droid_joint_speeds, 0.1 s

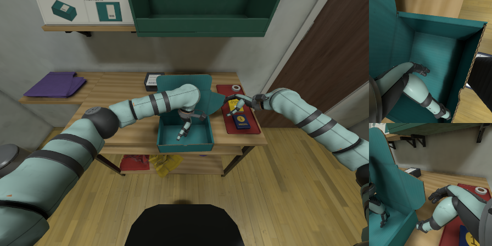R joints 42 62 -30 101 104 -52 52, 548 -184 912, -14 73 -67, 99 13 -6, 59, tips 12 4 104, 18 75 105, 3 75 105. L joints 81 20 -67 74 119 -124 85, 451 11 830, -64 37 -67, -63 25 74, 81, tips 13 15 101, 18 -91 102, 3 -93 103. Torso joints 202. Base. Head 0 43. Camera 164 -2 1314, 60 0 -80, 0 -100 0

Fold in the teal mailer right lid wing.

[0.08, -0.09, -0.10, 0.03, -0.20, 0.02, 0.23, 0.28, 0.000, 0.000, 0.000, 0.000, 0.000, 0.000, 0.000, 0.000, 0.000, 0.01, -0.01, -0.01, 0.00, 0.00, 0.00, 0.01, 0.00, 0.000, 0.000, 0.000, -0.005, -0.015, -0.009, 0.000, 0.000, 0.000, 0.000, 0.000, 0.000, 0.00, 0.00, 0.00]
